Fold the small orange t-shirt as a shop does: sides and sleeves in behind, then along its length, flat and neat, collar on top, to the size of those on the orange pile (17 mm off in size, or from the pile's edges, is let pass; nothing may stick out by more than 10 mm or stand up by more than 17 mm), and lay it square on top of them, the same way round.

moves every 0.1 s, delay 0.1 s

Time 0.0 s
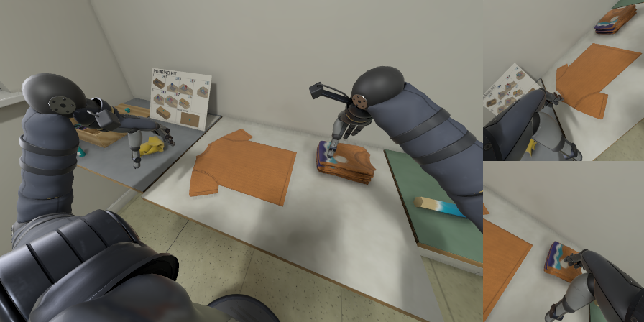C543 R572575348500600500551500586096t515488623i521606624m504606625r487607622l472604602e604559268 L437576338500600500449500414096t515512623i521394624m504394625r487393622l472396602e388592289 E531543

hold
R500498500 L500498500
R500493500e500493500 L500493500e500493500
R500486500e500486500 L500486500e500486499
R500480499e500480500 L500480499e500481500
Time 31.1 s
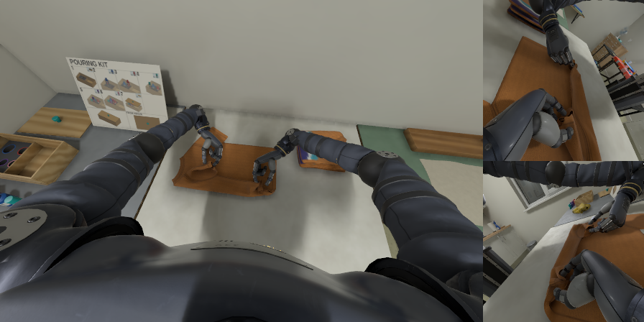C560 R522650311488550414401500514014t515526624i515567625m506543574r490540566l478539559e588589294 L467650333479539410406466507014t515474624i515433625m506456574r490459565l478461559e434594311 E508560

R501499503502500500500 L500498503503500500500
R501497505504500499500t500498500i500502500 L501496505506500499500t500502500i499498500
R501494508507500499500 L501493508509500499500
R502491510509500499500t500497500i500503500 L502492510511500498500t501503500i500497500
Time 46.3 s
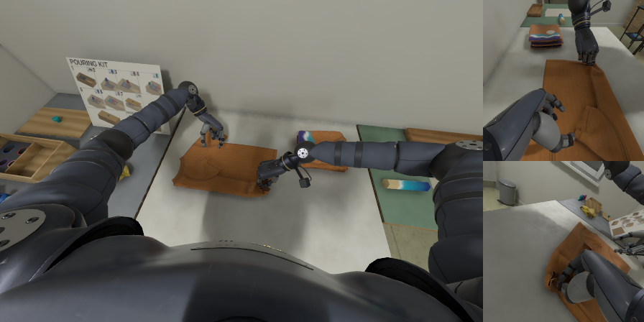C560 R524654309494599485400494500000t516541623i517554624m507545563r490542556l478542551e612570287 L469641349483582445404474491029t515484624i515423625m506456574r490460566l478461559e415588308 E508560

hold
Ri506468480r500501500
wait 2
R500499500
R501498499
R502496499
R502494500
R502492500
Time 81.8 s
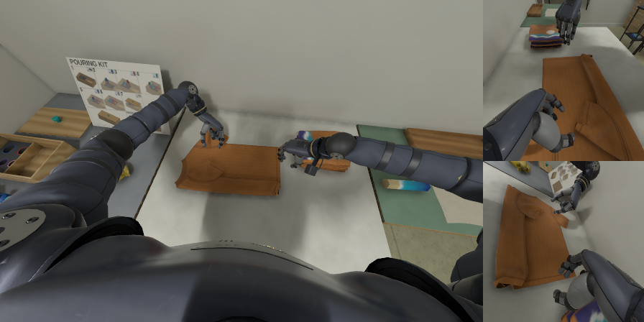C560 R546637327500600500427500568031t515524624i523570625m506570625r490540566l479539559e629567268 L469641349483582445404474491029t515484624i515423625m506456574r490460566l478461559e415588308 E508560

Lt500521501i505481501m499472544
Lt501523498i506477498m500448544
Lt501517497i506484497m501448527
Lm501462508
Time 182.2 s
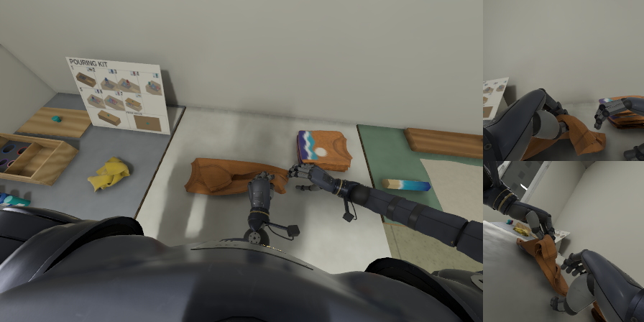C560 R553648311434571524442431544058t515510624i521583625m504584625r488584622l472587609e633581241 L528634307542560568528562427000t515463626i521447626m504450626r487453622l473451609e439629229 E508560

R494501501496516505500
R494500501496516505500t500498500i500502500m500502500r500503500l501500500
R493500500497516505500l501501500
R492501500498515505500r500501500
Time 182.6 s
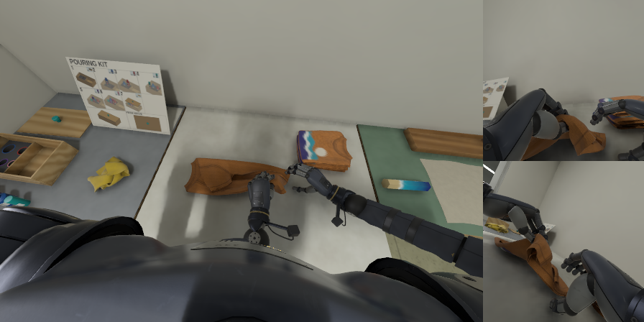C560 R551648312436569534460432561064t515507624i521586625m504586625r487587622l472589609e632585234 L528634307542560568528562427000t515463626i521447626m504450626r487453622l473451609e439629229 E508560

R491501500499512504500l500501500e491516484
R491501500500508502500e491514488
R489501501500506501500e489515488
R488501501501505501500e488516489
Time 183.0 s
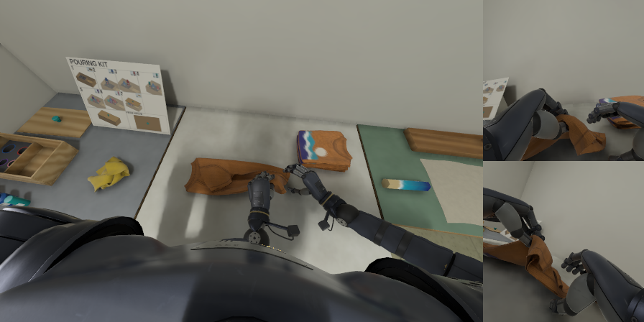C560 R548649313439566544475432569065t515507624i521587625m504587625r487588622l473590609e628592226 L528634307542560568528562427000t515463626i521447626m504450626r487453622l473451609e439629229 E508560

R488501501501504500500e489515491
R488500500501503500500
R488500501
R489500502501501501500
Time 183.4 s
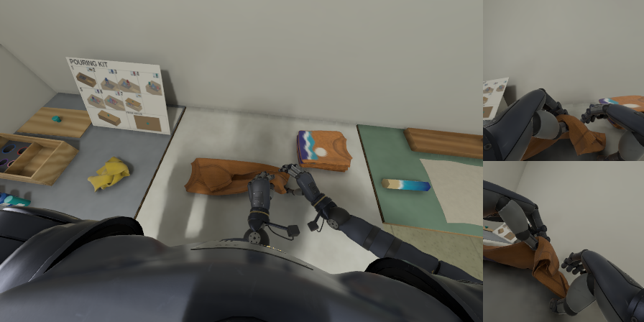C560 R543649313442565548480431569065t515507624i521587625m504587625r487588622l473590609e623598222 L528634307542560568528562427000t515463626i521447626m504450626r487453622l473451609e439629229 E508560

R490500502
R490501502r500499500l500499500
R491501502
R494501503
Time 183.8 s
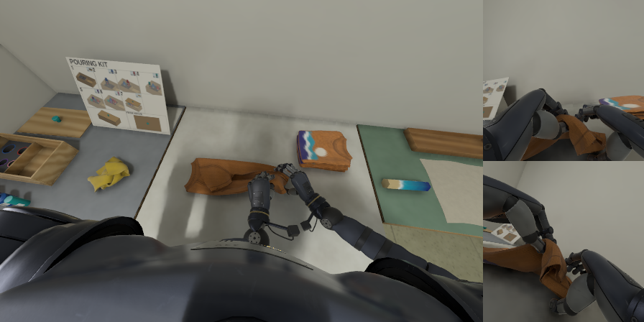C560 R538649314441564550481430569064t515507624i521587625m504587625r487588622l473589609e620603221 L528634307542560568528562427000t515463626i521447626m504450626r487453622l473451609e439629229 E508560

R496501502501500500500
R497500501
Rt500498500
hold
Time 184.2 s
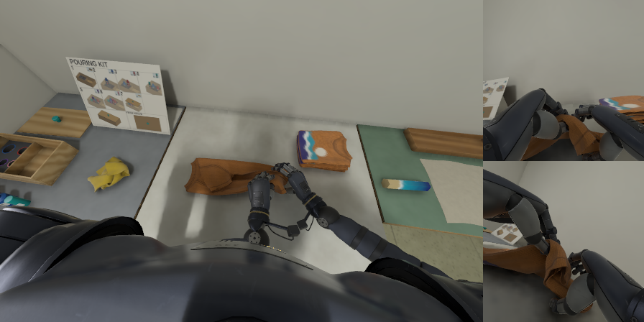C560 R536649315442564550481429568064t515508624i521587625m504587625r488587622l473589609e618604221 L528634307542560568528562427000t515463626i521447626m504450626r487453622l473451609e439629229 E508560

hold
hold
Rt501498500
Rt501497500
hold
hold
hold
hold
Rt500497500
hold
hold
R500501500
hold
Rt499496500
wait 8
Rt498495500
hold
hold
hold
R500501501t499496499i500499500m500499500 L500501500
R500500501t499500500i500498500r500494500l500495500 L500502499
R501498502502499500500t500507500i500495500m500497500l500494500 L499503498500500501500
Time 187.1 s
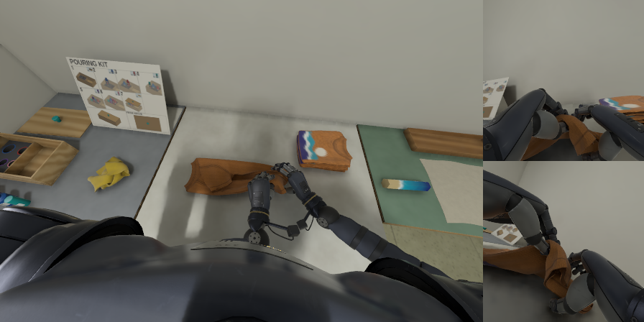C560 R536649315441564550481429568064t515507625i521587625m504587625r488587622l473589609e618604221 L528635307542560568528562427000t515463626i521447626m504450626r487453622l473451609e439629229 E508560

R501496502503498500500t500511500i500493500m500496500r500494500l500495500 L498503497500500502500
R501495502503497499500t501516499i499491500m500495500l500498500 L499504496501500502500
R500495501503496499500t500497500i500501500m500499500r500503500l500503500 L499504496501500502500
R501494501504496498500i500504500l500503500 L499505496500500502500
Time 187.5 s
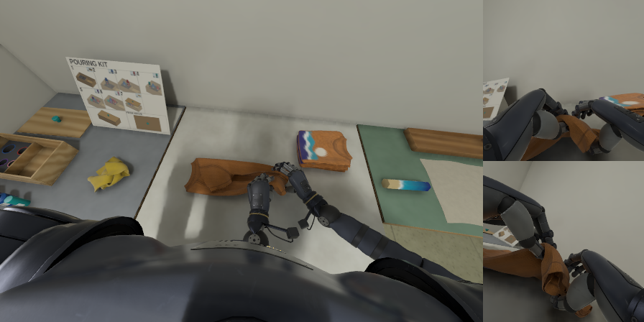C560 R536647315440563550479427566049t516517625i521580625m504583625r488581622l473583609e620603224 L528636306541561568526563427000t515463626i521447626m504450626r487453622l473451609e438629228 E508560

R501493500504495497500t499492500i500504500m500501500r500502500l500502500 L499505496500500502500
R501493499504494496500 L498505496500500502500
R502493499505493496500r500497500l500497500 L498504496500500502500
R501494498505492496500t500506500i500497500m500498500r500493500l500494500 L499504496500500503500
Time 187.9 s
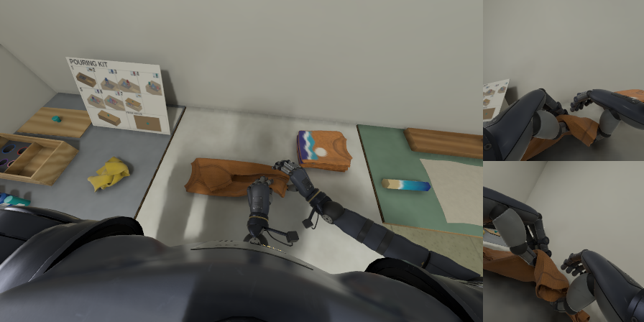C560 R537645315439562550471425559057t515511624i521583625m504583625r488584622l473586609e623599228 L527638304539562568524564427000t515463626i521447626m504450626r487453622l473451609e438629228 E508560

R502495498505492496500t500502500m500497500r500498500l500498500 L499505496500500503500
R502496498505493496500t500505500m500499500r500496500l500497500 L499505496501500503500
R502497498504493497500t500501500i500498500m500497500r500501500l500501500 L499505496501500503500
R502497498504493497500t500505500i500498500m500499500r500496500l500496500 L499505495500500503500
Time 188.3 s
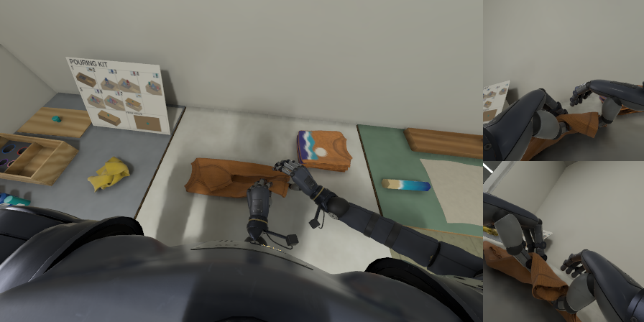C560 R537642314438562548460423549051t515514624i521580625m504581625r488579622l472582609e627594233 L527640302536563568522566428000t515463626i521447626m504450626r487453622l473451609e437628227 E508560

R502497499505494497500t500501500i500498500m500497500r500500499l500499500 L499505495500500503500
R502498498504494498500t500505500i500497500m500499500r500496500l500495500 L499505496500500503500
R503499498504494498500t500499500i500499500m500498500r500501500l500501500 L499504497500500503500
R502500499503495498500 L500503497500500503500
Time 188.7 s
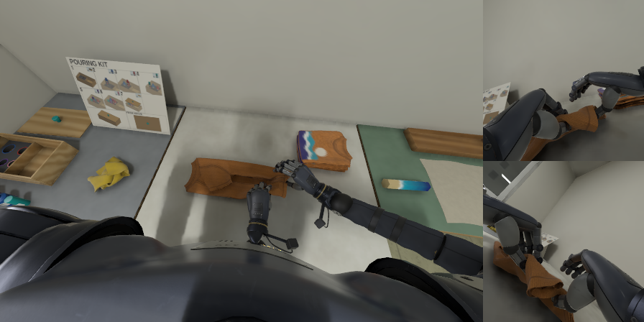C560 R538641313436562545453421540046t515517624i521578625m504579625r488577621l472579609e629590236 L526643300533565569519567428000t515463626i521447626m504450626r487453622l473451609e437628226 E508560

R501500499 L500502498
hold
R500500500500499500500
hold
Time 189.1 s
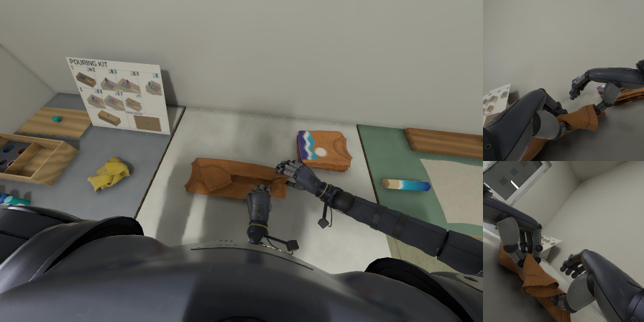C560 R539641313435562544450421535046t515516624i521577625m504578625r488578622l472580609e630589238 L526644300532565569517567428000t515463626i521447626m504450626r487453622l473451609e437628225 E508560

hold
hold
hold
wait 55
R500500499500497500500t500502500i500498500m500498500r500498500l500498500
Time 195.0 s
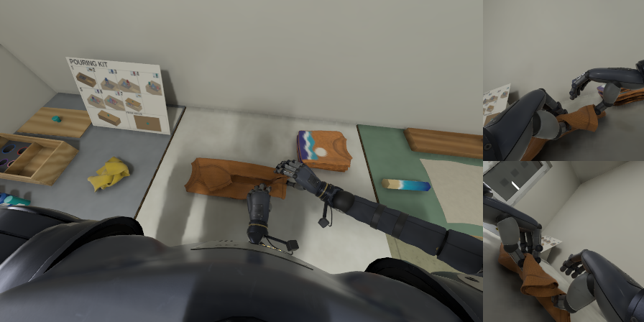C560 R539641313434561544449421535046t515516624i521577625m504578625r488578622l472580609e630589238 L526643300532565569517567428000t515463626i521447626m504450626r487453622l473451609e437628225 E508560

R500501499500493499500t500505500m500499500r500494500l500494500
R500502499500492499500t500503500i500497500m500497500r500497500l500497500
R500502499500492499500t500504500m500499500r500495500l500495500
R501502499499492499500t501510498i500494499m500496499r500496500l500496500
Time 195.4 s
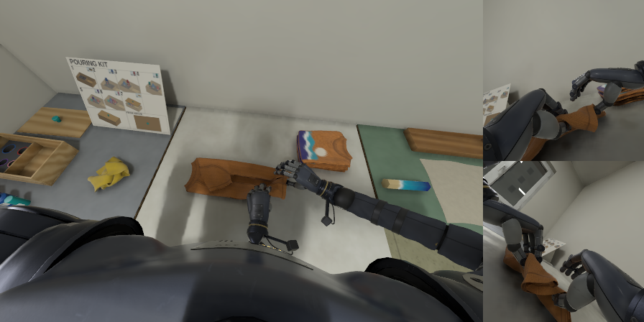C560 R539642312432562538446421530041t515520625i521575625m504576625r488574622l472576609e630587242 L526643300532565569517567428000t515463626i521447626m504450626r487453622l473451609e437628225 E508560

R501501499499492499500t500504500i500495500m500495500r500495500l500495500
R501502499500493499500t500503500i500496500
R501502499500494499500t499501501i500497501m500496501r500496500l500496500
R501502499499494499500t500503500i500496500m500495500
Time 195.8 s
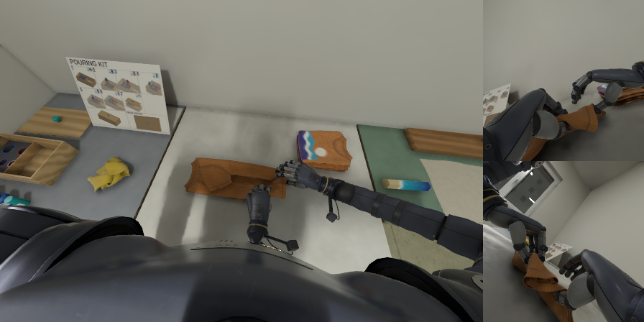C560 R539643312429563530442422524030t515525624i521570625m504571625r488569622l472571609e630585246 L526643300532565569517567428000t515463626i521447626m504450626r487453622l473451609e437628225 E508560

R501502499499494499500t500504500i500495500m500495500r500495500l500496500
R501502499500494499500t500504500i500495500m500495500r500497500
R501502499500494499500t500504499i500497499m500499499r500496500l500496500
R501502500500495499500t501511497i500494498m500497499r500496500l500495500
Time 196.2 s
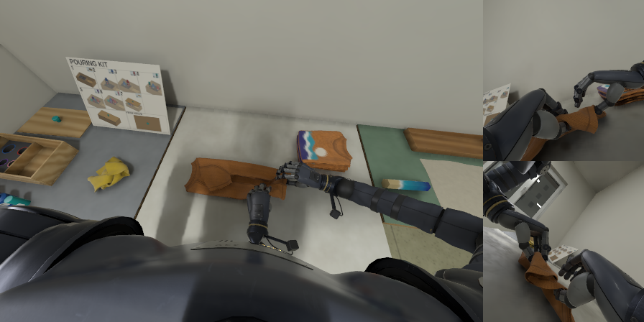C560 R540644311427564523439423519022t515529624i521565625m504566625r488564622l472567609e629584250 L526643300532565569517567428000t515463626i521447626m504450626r487453622l473451609e437628225 E508560

R501502499499495499500t500504500i500495500m500495500r500495500l500495500
R502502500499495499500i500498501m500496501r500496500l501496500
R501502500500496499500t499499502i500499501m500496501r500495500l501494500
R501502500500496499500t499502501i500496500m500495500r500495500
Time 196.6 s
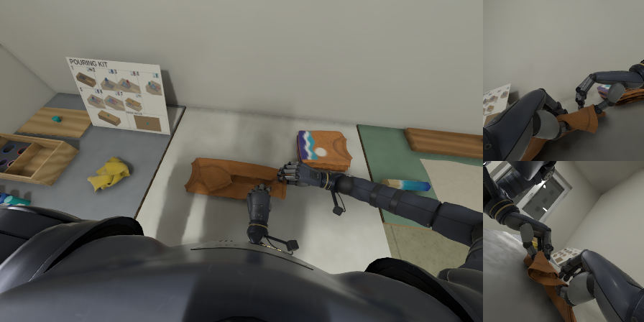C560 R540645310426566517436424515011t516534624i521560625m504561625r488559622l472561609e629584253 L526643300532565569517567428000t515463626i521447626m504450626r487453622l473451609e437628225 E508560

R502502499500496499500t500504500i500495500m500495500r500494500l500495500
Rt500506500i500495500m500494500r500494500l500495500
R500500500t500506500i500495500m500495500r500494500l500495500
Rt500505500i500495500m500494500r500494500l500494500
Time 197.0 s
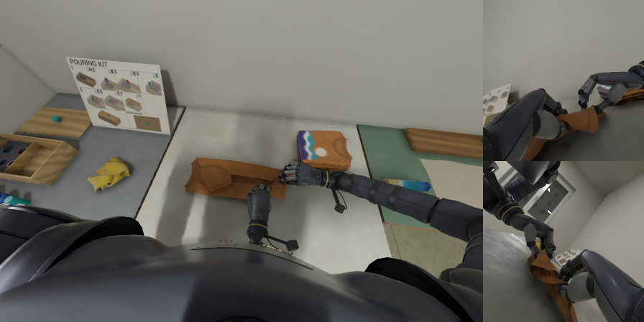C560 R541646310426566513435425512003t515537625i521556626m504556626r487553622l472555609e628583255 L526643300532566569517567428000t515463626i521447626m504450626r487453622l473451609e437628225 E508560

Rt500507500i500494500m500494500
Rt500508499i500493498m500493499
Rt500509497m500496498
Rt501519493i499489496m500493496
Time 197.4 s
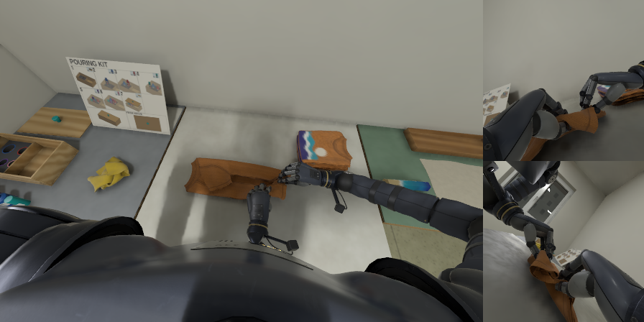C560 R541646310426566513435425512000t515538626i521553626m504552627r487547622l472549609e628584255 L526643300532565569517567428000t515463626i521447626m504450626r487453622l473451609e437628225 E508560

Rt502528489i499486495m501492495
Rt502530488m501492496
Rt502529489
Ri496486494
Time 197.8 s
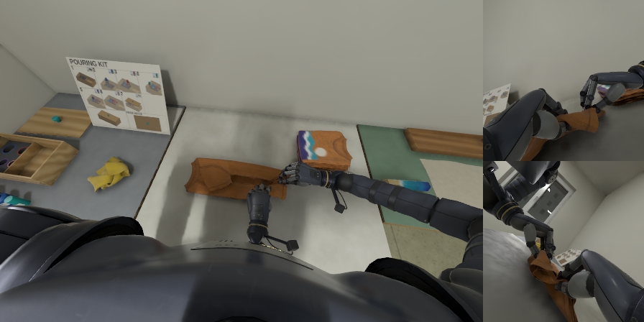C560 R541645310426566513435425512000t516539626i524551626m505549626r487547622l472549609e628584255 L526643300532565569517567428000t515463626i521447626m504450626r487453622l473451609e437628225 E508560

hold
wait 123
L500501500501500501500i499514495
L499502501t502483494i499510496m500504497r500498500l499497500
L499502502500500501500t501491497i500504498m500500498r500495500l500496500
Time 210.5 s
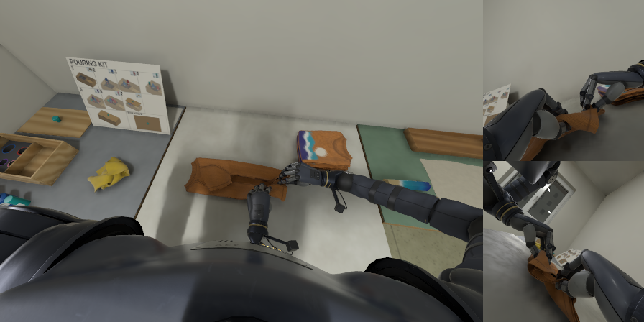C560 R541646310426566513435425512000t516540626i526552626m505550626r487547622l472549609e628584255 L526644300531565569516568429000t515463626i522447626m504450626r487453622l473451609e437628226 E508560

Lt500503498i500491500m500490499r500490500l499487500
L500501501500500502500t500498499i500499499m501496499r500494500l500495500
L500502499500500503500t500508499i499490499m501489499r500489500l500491500
L499502498500500502500t500504500i499497499m500496500r500494500
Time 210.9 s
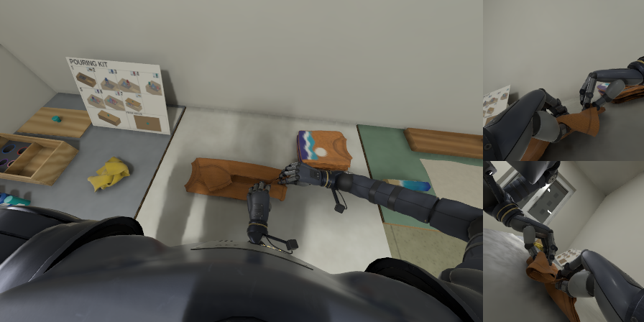C560 R541646310426566513435425512000t516540626i526552626m505550626r487547622l472549609e628584255 L526645300530566569514568428005t515463624i521443626m504443625r487445622l472442609e437628226 E508560

L498502493501500503500t500509500i500491499m500491500r500491500l500491500
L497502489501501504500t500504500i500497500m500497500r500496500
R500498500500500499500 L496501486500501504500t500507500i500493500m500493500r500492500l500492500
R500496500 L495500485500501504500t500504500i500496500m500497500r500496500l500495500
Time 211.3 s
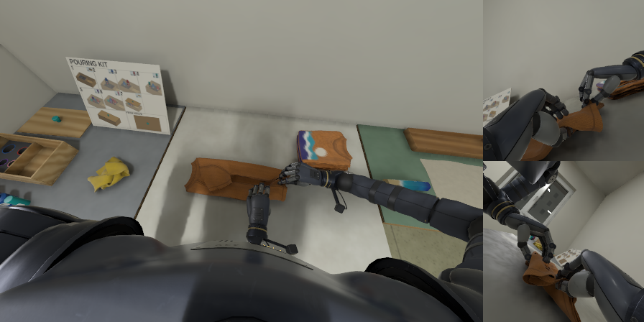C560 R541645310427567513434425512000t516540626i526552626m505550626r487547622l472549609e628583255 L525646297527567569510569429020t515471624i521436625m504435625r487436622l472433609e436628224 E508560

R500494500499499498500 L495499484501502504500t500506500i500494500m500494500r500493500l500494500
R500492500499499497500 L494498484500502504500m500497500r500496500
R500488501499499495500 L492498484500502505500t500505500i500495500m500495500r500495500l500495500
R500485501499498494500 L491497485500503506500t500504500
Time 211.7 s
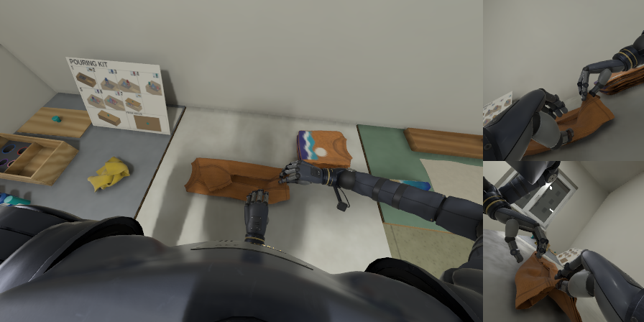C560 R541643310429570512431428512000t516540626i526552626m505550626r487547622l472549609e629581255 L522645290524569569504570429032t515477624i521429625m504429625r487429622l472427609e433626220 E508560

R500483501499498494500 L489497487500504506500t500504500i500496500m500496500r500497500l500496500
R500483500499499494500 L487496490500504506500t500504500i500496500m500496500r500496500l500496500
R500483501499499493500 L484496492499505506500
R499483501499498493500 L481495494499506507500t500503500i500498500m500497500r500497500l500498500
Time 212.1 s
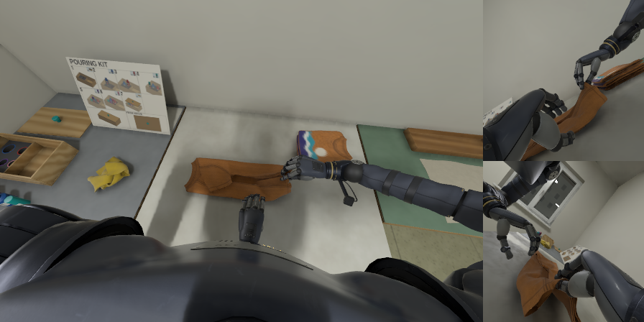C560 R541636310436576509424435511000t516540626i526552626m505550626r487547622l472549609e632574255 L517644284522571567493570429042t515481624i521424625m504425625r487424622l472422610e426624218 E508560

R498482501499498492500 L477495496499507507500
R498481501499498492500 L475495497498507506500t500502500i500499500l501499500e466488507
R496481502499498492500e502477509 L475496498497507505500
R494481502499498492500 L476496500498507504500
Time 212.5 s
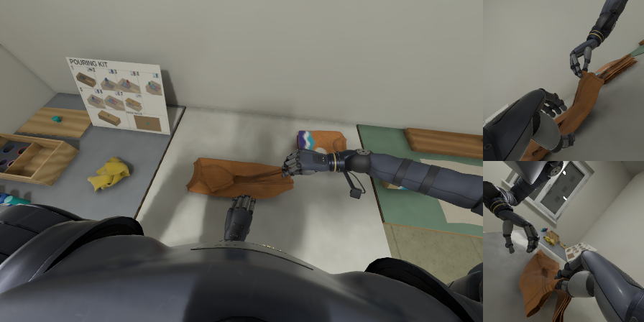C560 R541628311445584506417445510000t516540626i526552626m505550626r488547622l472549609e634566257 L507642282521575563479566428046t515484624i521423625m504422625r487422622l472420610e413619219 E508560

R492481502499497491500 L478497502498506503500
R491481501499497491500 L479497502497506502500
R490481502499498491500 L480498502497506501500
R489482502499499490500 L480498503497505501500
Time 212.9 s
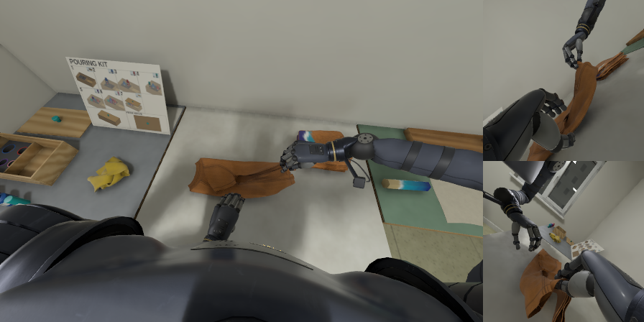C560 R538620311457590503410457507000t516540626i526552626m505550626r488547622l472549609e634556262 L497640282524578557469562428046t515484624i521423625m504422625r487422622l473420610e399612223 E508560

R488484502499499490500 L480498503497505501500
R487485502499500490500 L481499503496505502500
R485487502499500490500 L482499503496505502500
R485488502499500490500 L482498503497505502500
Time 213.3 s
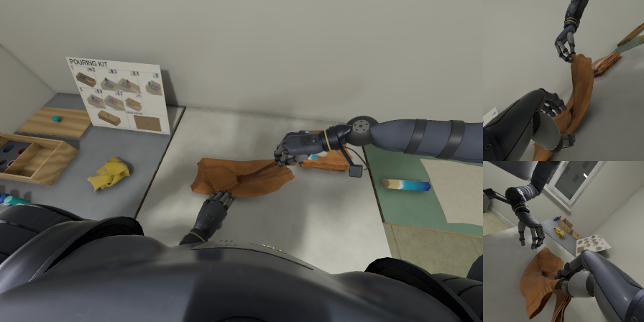C560 R533613312471596502404471507000t516540626i526552626m505550626r488547622l472549609e630543270 L489640283527582551462557428046t515484624i521423625m504422625r487422622l473420610e388604229 E508560

R486490502499500491500 L483499503498505502500
R488493501499500492500 L485500502498504501500
R492496500500500495500 L490500502498503501500
R496497500500500497500 L495500501
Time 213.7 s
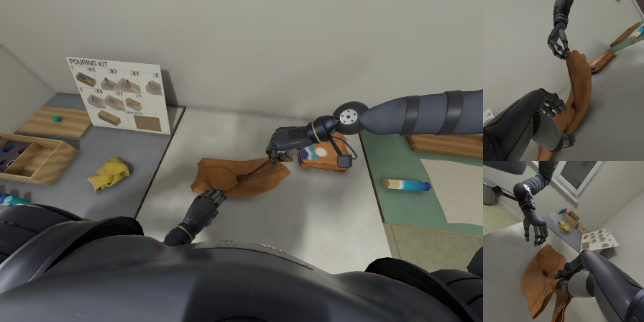C560 R528610313484599501402484507000t516540626i526552626m505550626r488547622l472549609e621529279 L482640284528584546455554429046t515484624i521423625m504422625r487422622l473420610e379595234 E508560

L498499500
hold
R500500500 L500500500
hold
hold
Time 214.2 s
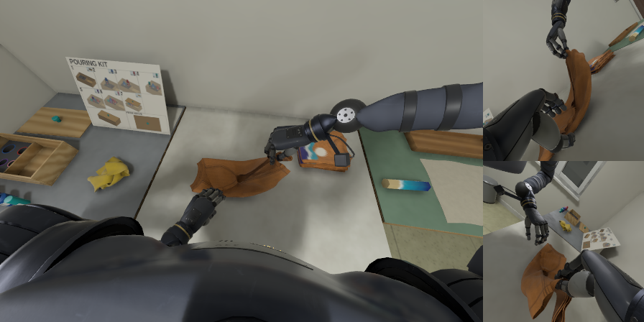C560 R527609313486599501401486507000t516540626i526552626m505550626r488547622l472549609e618526281 L481639284528585545455553429046t515484624i521423625m504422625r487422622l473420610e377593236 E508560

R501500500 B500500501
B500500502
L499500499 B500500504
R501500499500501500500 B500500506
R502500499 L498500500500499500500 B500500508
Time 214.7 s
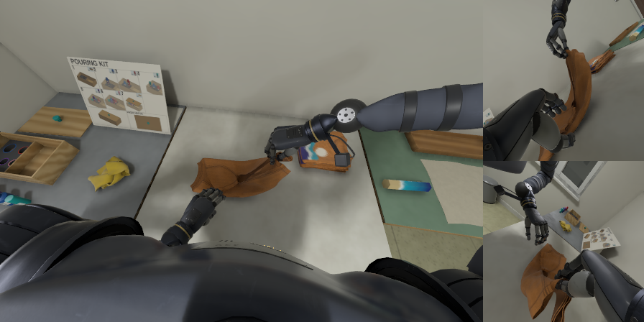C560 R527609313486599501401486507000t516540626i526552626m505550626r488547622l472549609e618526281 L481639284528585545455553429046t515484624i521423625m504422625r487422622l473420610e377592236 E508560

R504499499500501500500 L498500500 B500500509
R505499498500501500500 L499500499 B500500510
R506500498500502500500 L499500499500499500500 B500500511
R507500498500502500500 L498500499 B500500513
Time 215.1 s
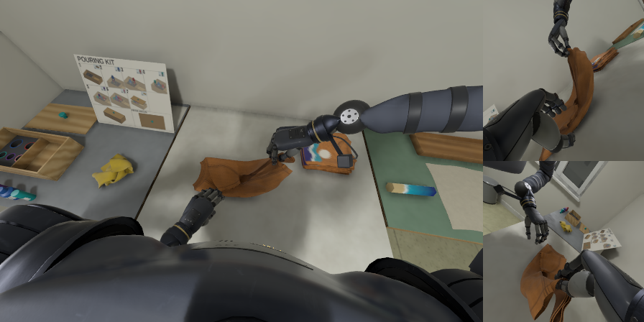C560 R529609312486599501401486509000t516540626i526552626m505550626r488547622l472549609e620525279 L480639284528585545456553428046t515484624i521423625m504422625r487422622l473420610e377592235 E508560

R507500497500502500500 B500500514
R508500497500503499500 L498500500 B500500515
R509500497500503499500 L498500500500499500500 B500500517
R509499496500503500500 L499500499 B500500518
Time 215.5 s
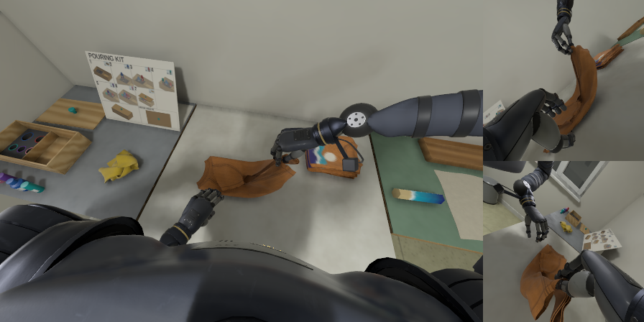C560 R532609311486599501402486513000t516540626i526552626m505550626r488547622l472549609e622525276 L479639284528585546456553428046t515484624i521423625m504422625r487422622l473420610e377592235 E508560

R510499496500503500500 L499500499 B500500519
R512500495500503500500 B500500520
R512500495500504500500 L499500500500499500500 B500500521
R512500494500504500500 B500500521
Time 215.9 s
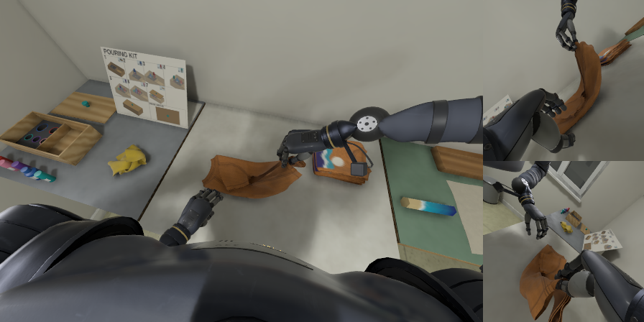C560 R537609309486599502403486518000t516540626i526552626m505550626r488547622l472549609e625524271 L479639284527585546457553427046t515484624i521423625m504422625r487422622l473420610e377591234 E508560

R513500494500504500500 B500500522
R513500494500504500500e512506482 L499500499 B500500523
R513500493500504500500e514512479 B500500523
R514500493500504500500e514513477 B500500523
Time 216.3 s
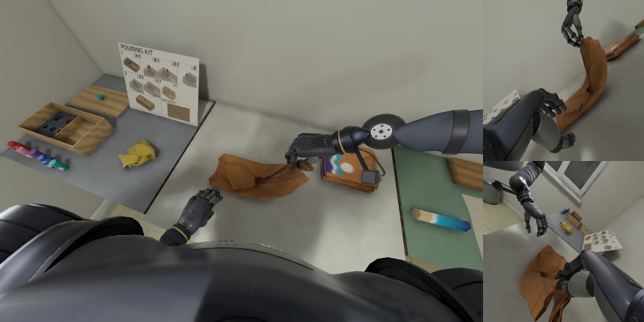C560 R542609307486599503404486524000t516540626i526552626m505550626r488547622l472549609e629525264 L478640284527585546457553427046t515484624i521423625m504422625r487422622l473420610e377591235 E508560

R514500492500505500500e513513476 B500500524
R514499492500505499500e512513475 B500500524
R514500492499505499500e511513475 L499500500 B500500524
R514500491499505500500e509513474 B500500524
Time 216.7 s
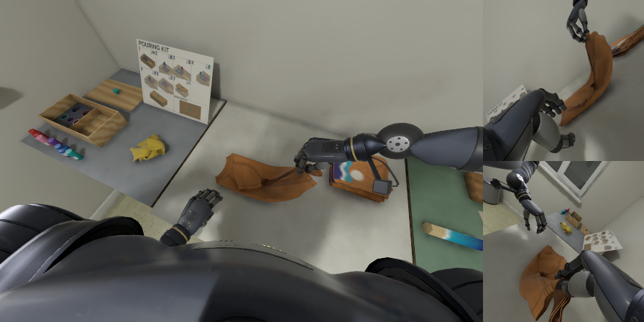C560 R549609304486599505406486531000t516540626i526552626m505550626r488547622l472549609e635531253 L478640284527585546457553427046t515484624i521423625m504422625r487422622l473420610e377591235 E508560

R514500491500504500500e508514473 B500500524
R513500491500504500500e508516472 B500500524
R513499491500505500500 B500500524
R513500490500505500500 B500500523
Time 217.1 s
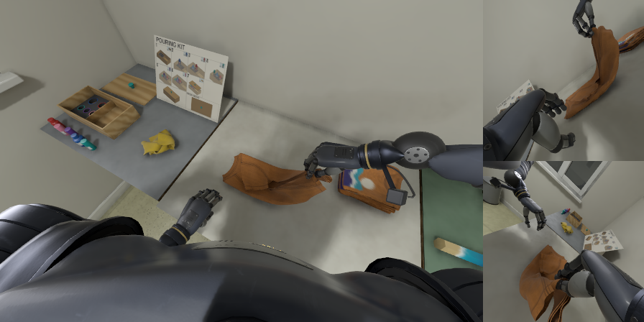C560 R555609300487599505408486537000t516540626i526552626m505550626r488547622l472549609e639538241 L478640284527585546457553427046t515484624i521423625m504422625r487422622l473420610e377591235 E508560

R513500490500505500500 L501500500 B500500522
R513500490500505499500 B500500522
R512500490500504499500 B500500521
R511500491500504500500 B500500520
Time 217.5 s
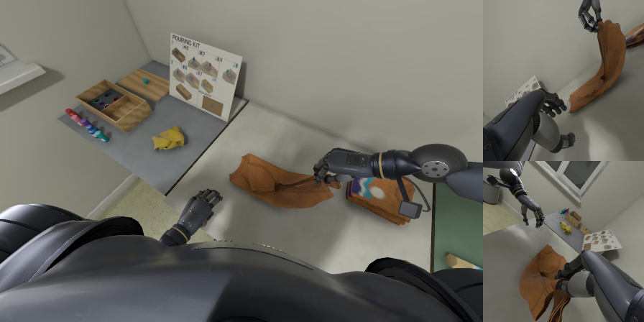C560 R561610296487599506411486544000t516540626i526552626m505550626r488547622l472549609e641546227 L478640284527585546457553427046t515484624i521423625m504422625r487422622l473420610e377591235 E508560

R510499491500504500500 L501500501 B500500519
R510499491500504500500e494524473 B500500518
R510500491499504500500 L501500500 B500500517
R509500491499504500500 L501499500500501500500 B500500516
